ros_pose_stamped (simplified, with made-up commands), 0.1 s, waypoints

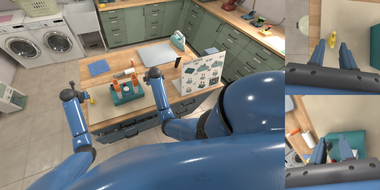R 593 -258 1038, 49 -3 -87, -87 11 -49, 31. L 626 220 1024, 48 -7 -87, -16 -99 -1, 35. Base. Camera 94 -25 1710, 49 -19 -85, -36 -93 0
right_pose: {position: {x: 0.5929, y: -0.2580, z: 1.0382}, orientation: {x: -0.645, y: 0.722, z: -0.178, w: 0.179}}
right_gripper: {position: 0.0309}
left_pose: {position: {x: 0.6262, y: 0.2204, z: 1.0239}, orientation: {x: 0.965, y: -0.076, z: 0.252, w: 0.015}}
left_gripper: {position: 0.0347}
base: {forward: 0.0000, left: 0.0000, turn_left: 0.000}

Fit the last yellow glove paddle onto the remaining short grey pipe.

right_pose: {position: {x: 0.5898, y: -0.2603, z: 1.0361}, orientation: {x: -0.642, y: 0.722, z: -0.187, w: 0.176}}
left_pose: {position: {x: 0.6292, y: 0.2167, z: 1.0188}, orientation: {x: 0.964, y: -0.071, z: 0.256, w: 0.016}}
base: {forward: -0.0001, left: 0.0003, turn_left: 0.000}
